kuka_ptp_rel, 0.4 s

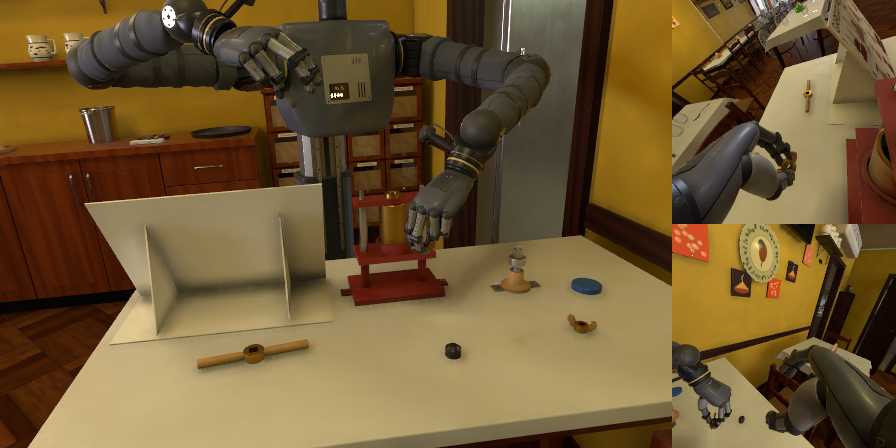R joints 107 81 -95 117 -83 36 -147, 526 -248 435, 20 54 -81, 93 15 34, 59, tips 15 10 124, 24 84 125, 6 84 125, -10 40 66, -22 39 60. L joints 79 19 -97 78 101 -43 -16, 547 -48 156, -14 -6 -99, -36 93 0, 11, tips 14 -33 123, 25 -60 125, 5 -59 124, -9 -41 57, -21 -40 53. Torso joints 740. Camera 1201 -457 465, -89 33 -33, 37 93 -6

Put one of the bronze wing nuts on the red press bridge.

R: GRIP(59.1)
L: PTP_REL {A1 11.82, A2 3.61, A3 -4.13, A4 16.14, A5 -16.57, A6 1.39, A7 39.59}
L: GRIP(0.0)
L: SET_thumb({thumb_x 1.1, thumb_y 0.3, thumb_z 0.3})
L: SET_index({index_x 0.0, index_y 1.4, index_z -1.0})
L: SET_ring({ring_x -0.9, ring_y -0.7, ring_z -0.3})
L: SET_little({little_x -0.6, little_y -1.7, little_z -1.6})
